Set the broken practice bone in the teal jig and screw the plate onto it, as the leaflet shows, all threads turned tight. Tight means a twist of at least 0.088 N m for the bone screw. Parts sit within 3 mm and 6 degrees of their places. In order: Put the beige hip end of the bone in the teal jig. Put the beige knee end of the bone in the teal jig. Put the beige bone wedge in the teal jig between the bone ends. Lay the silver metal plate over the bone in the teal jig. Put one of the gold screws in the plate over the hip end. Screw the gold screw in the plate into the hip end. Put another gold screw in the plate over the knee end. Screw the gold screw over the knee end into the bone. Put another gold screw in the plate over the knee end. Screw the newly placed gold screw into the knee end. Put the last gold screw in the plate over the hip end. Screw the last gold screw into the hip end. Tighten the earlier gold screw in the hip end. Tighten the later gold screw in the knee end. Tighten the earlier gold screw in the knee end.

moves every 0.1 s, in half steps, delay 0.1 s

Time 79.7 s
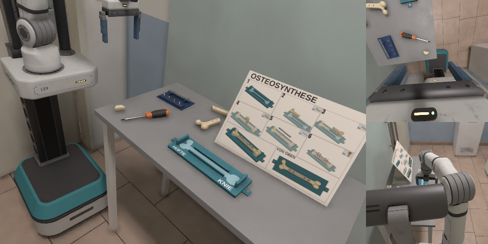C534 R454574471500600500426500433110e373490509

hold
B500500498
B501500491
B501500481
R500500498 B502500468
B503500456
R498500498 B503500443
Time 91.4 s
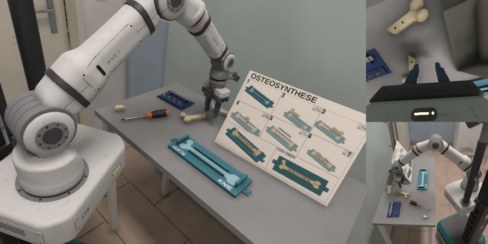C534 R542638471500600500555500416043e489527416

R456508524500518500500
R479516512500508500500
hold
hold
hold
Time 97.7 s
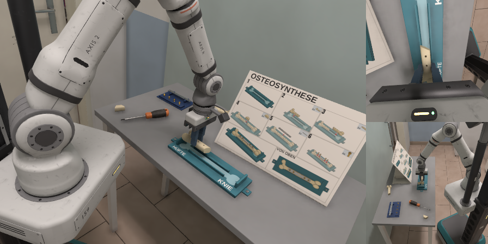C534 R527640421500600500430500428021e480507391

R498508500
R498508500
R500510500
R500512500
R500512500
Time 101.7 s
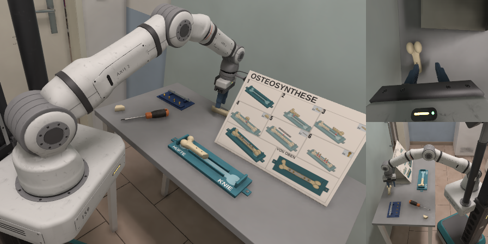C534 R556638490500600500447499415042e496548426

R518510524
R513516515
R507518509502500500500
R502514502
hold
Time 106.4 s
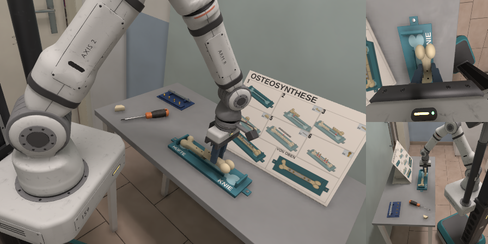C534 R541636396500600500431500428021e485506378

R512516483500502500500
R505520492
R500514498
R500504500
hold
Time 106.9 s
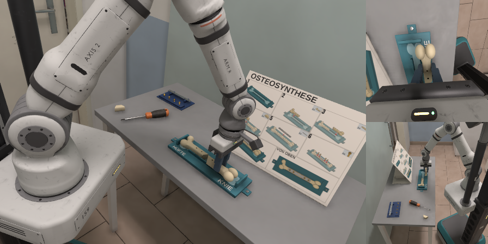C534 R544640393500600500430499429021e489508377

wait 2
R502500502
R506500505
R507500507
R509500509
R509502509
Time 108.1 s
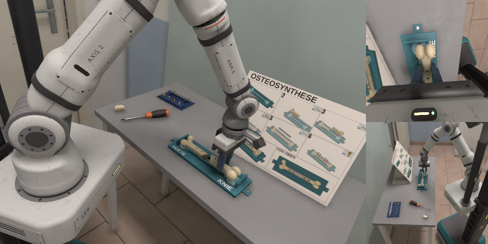C534 R547640396500600500430500429021e491510378

R507500509
R507500507
R507502507
R507504507
R506506505
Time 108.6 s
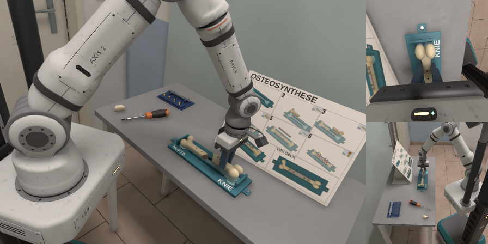C534 R549641398500600500430500429021e492511379

R502508502
R500510500
R500510500
R500510500
R498510500
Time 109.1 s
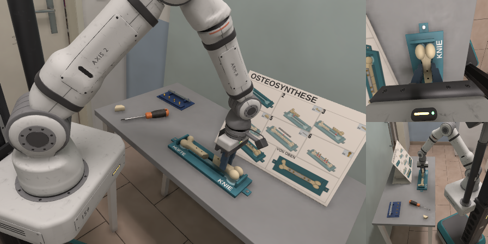C534 R550643398500600500430500429021e494513380

R498512500
R500510500
R500508500
R500506500
R500506500
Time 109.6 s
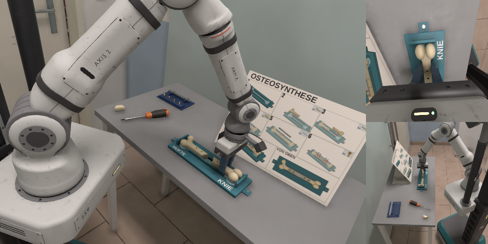C534 R550646398500600500430500429021e496514381

R500504500
hold
hold
R500500500500500500511
hold
hold
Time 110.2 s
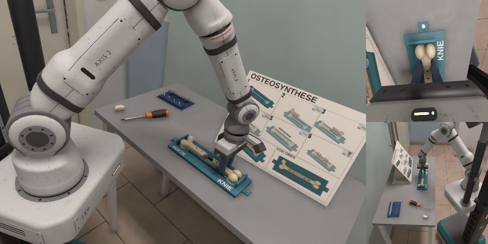C534 R550647398500600500430500429024e496515381

hold
hold
hold
R500482500
R494464503500498500500
R470452525500490498500
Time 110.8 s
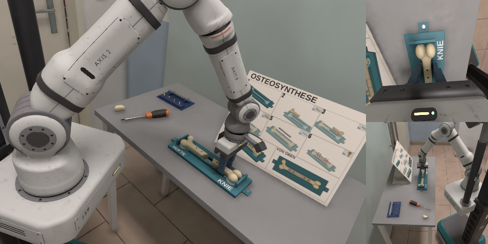C534 R550643399500600500430500428032e494513380

R439456549500480500510
R417470571500470500500
R405488580500466500500
R398498585500466500500
R396500585500466502500
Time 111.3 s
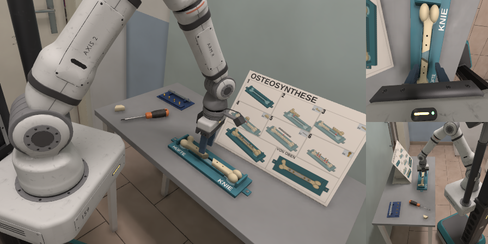C534 R531637414501600500448500415042e482506385

R396500585502464502500
R398500585502464500500
R398500585500464500500
R398500587500464502500
R398500587502464502500
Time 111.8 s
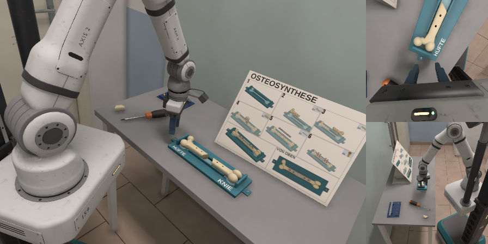C534 R504637435501600499478499403042e468502396

R398500587502466502500
R396500587502466500500
R396500587500464500500
R398502587500464502500
R400502586502466502500
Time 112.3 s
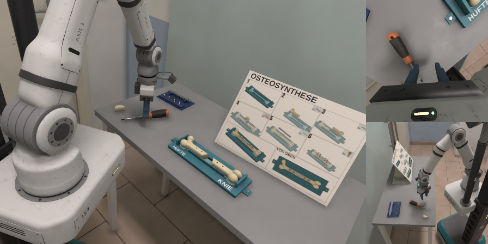C534 R476637457501600499510499400042e455503407

R404502582502468502500
R413500573500470502500
R437502557500478502500
R458504539502486500500
R472502526502490500500
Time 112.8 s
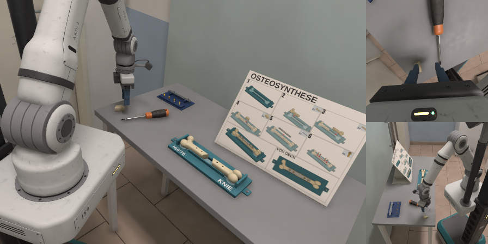C534 R454637476500600500535499406042e443507418

R474504522500490500500
R474506522500490502500
R478510520500492502500
R485516513
R492520505502498500500
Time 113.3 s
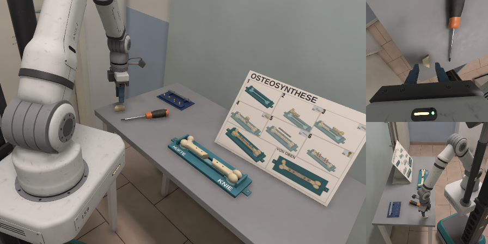C534 R448640480500600499542500409042e441510422

R498514502
hold
hold
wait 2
R500520498
R500538498
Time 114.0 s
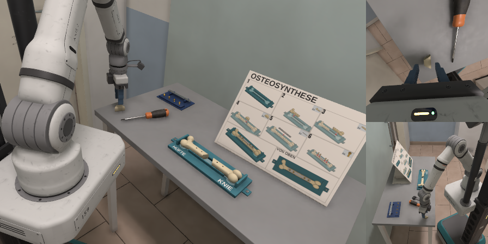C534 R447641481500600500542500409042e441510423

R500542498
R500530500
R500516498
R500506500
hold
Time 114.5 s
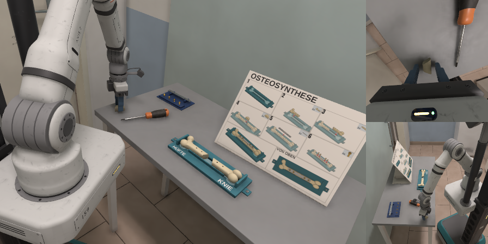C534 R447649480500600500542500409042e441515428

R500500500500500500460
R500500500500500500460
R500500500500500500460
R500498500500500500461
hold
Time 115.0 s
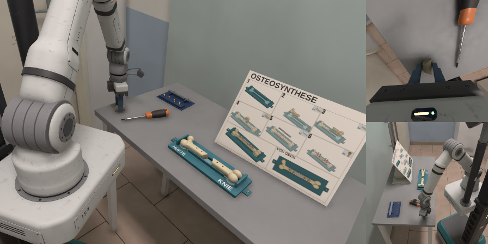C534 R447650480500600500542500409025e441515428

hold
R500500500
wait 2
R500482500
R504464496
R522440480500508500500
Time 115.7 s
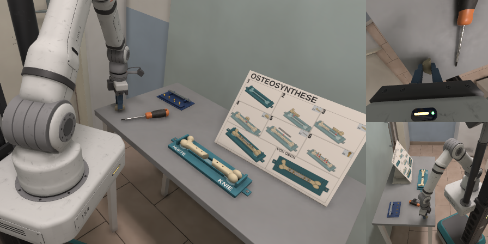C534 R448646480500600500542500409021e441513425

R546430460498518500500
R574446440500528500500
R593472426500536500500
R602492419498540500500
R604498417498540498500
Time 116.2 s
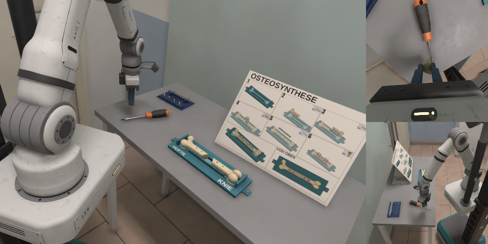C534 R467635465499600500517500401021e449504410

R604500417498540498500
R602500417500540500500
R602500417500540500500
R604500417498540498500
R604500417498540498500
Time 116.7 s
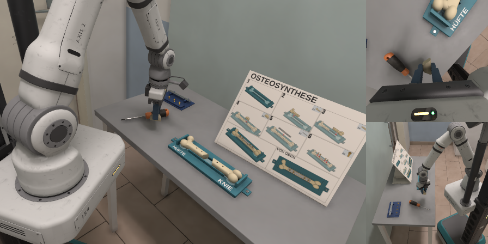C534 R494635444499600500481500402021e462501400

R604502417498540498500
R604502417498540498500
R604500417498538500500
R599500420500538500500
R591502428500534498500
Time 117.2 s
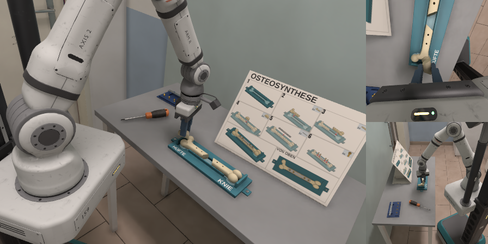C534 R521635423499600500448500415021e475503390

R571504444498526498500
R551504462498518498500
R535504473498514500500
R528502478500512500500
R524506480500510500500
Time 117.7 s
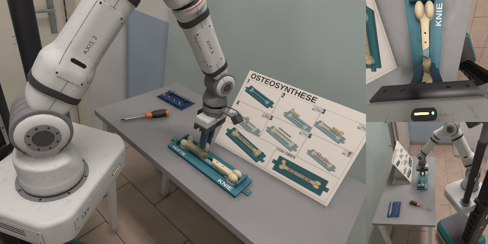C534 R534636413500600500434500425021e481505386

R524510482500508500500
R515516487500506500500
R507520495
R502514498
hold
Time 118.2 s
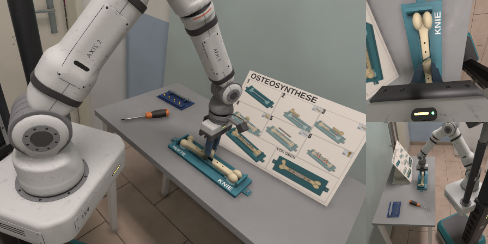C534 R538640410500600500430500428021e486508385

hold
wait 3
R498502500
R498506498
R498508498
R498508498
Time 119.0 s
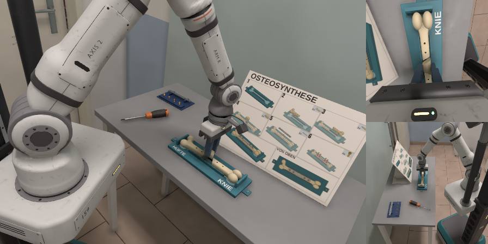C534 R538640409500600500430500428021e486509385

R498508500
R500510500
R500512500
R502512502
R502512502
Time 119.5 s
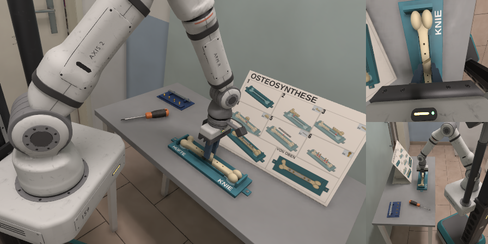C534 R538643409500600500430500428021e488510386

R502510502
R500510500
R500508500
R500508500
R500506500
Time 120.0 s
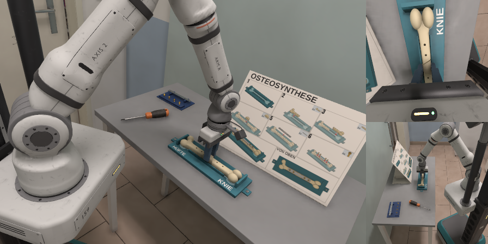C534 R538646410500600500430500428021e490511387

R500504500
hold
hold
hold
R500500500500500500511
hold
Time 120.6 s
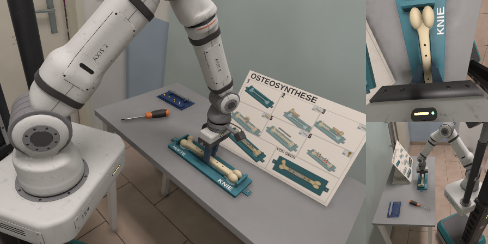C534 R538647410500600500430500428021e490512387

hold
hold
hold
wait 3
R498482500
R497466506
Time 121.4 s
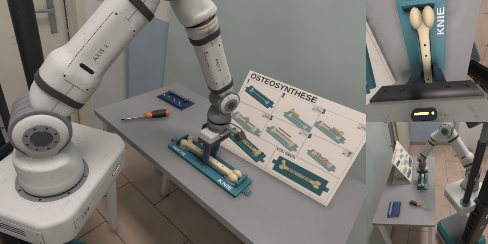C534 R538646410500600500430500428032e489511387

R491454533
R484456569500500500503
R477470600500498500500
R474488618
R473498626500498500500
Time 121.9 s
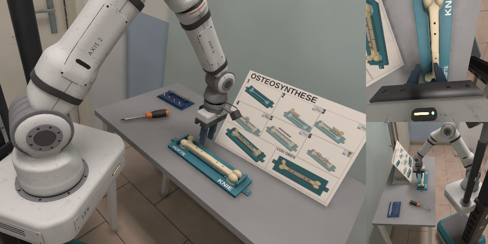C534 R533637429500600500431500428035e482509394

R473500626500498500500
R471500626500496500500
R471500626
R473500626502498500500
R473502626502498500500
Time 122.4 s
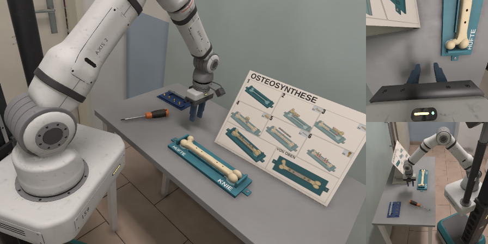C534 R526637459500600499432499426035e480514408

R471502624502496500500
R471500626
R473500626
R473500624500498500500
R474502618500496500500
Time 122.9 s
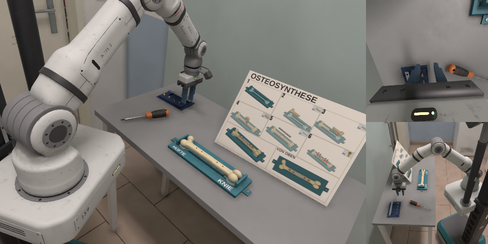C534 R517637495500600499434499425035e476529428

R474502608
R481502583
R487502557
R493502539502498500500
R493504534
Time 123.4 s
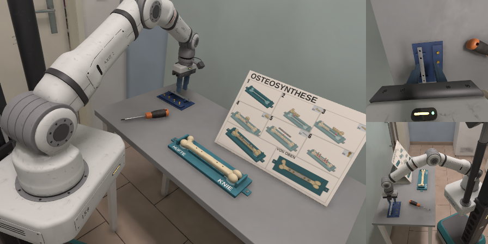C534 R512637515500600499436499423035e474542439

R493506530
R494508528
R496514520
R499520508
R500514502
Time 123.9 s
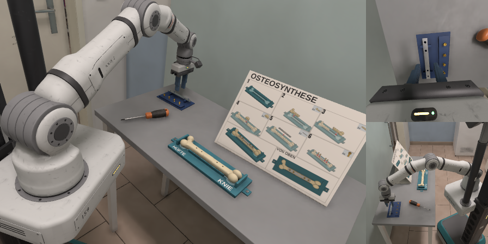C534 R511640520500600500436500423035e473547443

hold
hold
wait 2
R500516498
R500532498500502500500
R500536498
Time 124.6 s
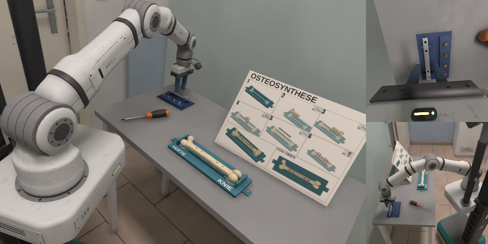C534 R511642521500600500436500423035e474549443

R500526498
R500514498
hold
hold
R500498500500500500465
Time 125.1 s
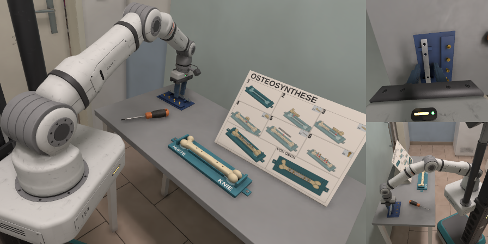C534 R511648520500600500435500424035e474551444

hold
hold
R498500500
hold
hold
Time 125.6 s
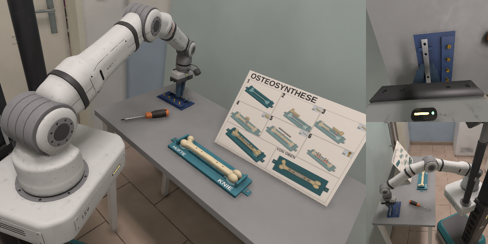C534 R511648520500600500435500424013e474551444

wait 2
R500484500
R503466494
R507446466
R512440431
R517454399500502500500
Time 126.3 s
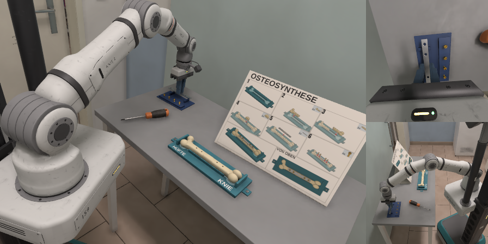C534 R512640516500600500435500424013e474541439

R519478379
R521494371498502500500
R521498371500502500500
R519500371500502500500
R519500371498502500500
